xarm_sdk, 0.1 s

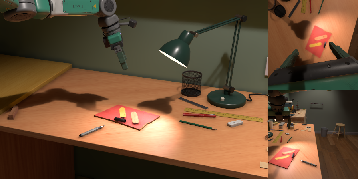R 657 -190 224, 13 -32 -94, -92 -39 0, 104. Base. Camera -853 -765 765, 87 31 -38, 34 -94 1
arm.set_servo_cartesian([657.4, -189.9, 223.9, 179.8, -20.1, -66.7])
arm.set_gripper_position(804)
base.move(0.0, 0.0, 0.0)

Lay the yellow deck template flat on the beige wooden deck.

arm.set_servo_cartesian([657.3, -190.5, 222.8, 179.8, -20.1, -66.7])
base.move(0.0, -0.2, 0.0)
